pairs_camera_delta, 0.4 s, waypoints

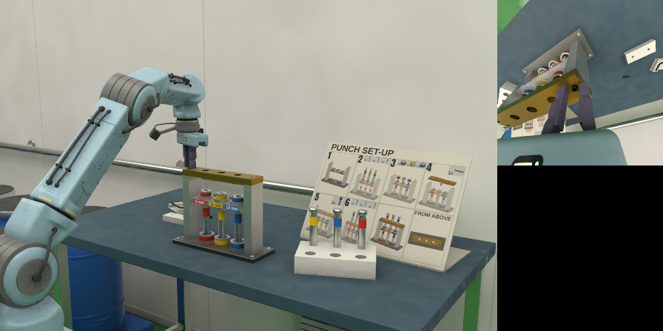R -167 -8 1521, 0 98 18, -58 -15 80, 19. Base. Camera 497, 0 -98 -18

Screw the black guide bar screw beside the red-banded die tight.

position x=-4 y=+1 z=-7 rotation rx=-0.2 ry=-48.3 rz=-9.0 | base forward=-1 left=+0 turn_left=+0.0
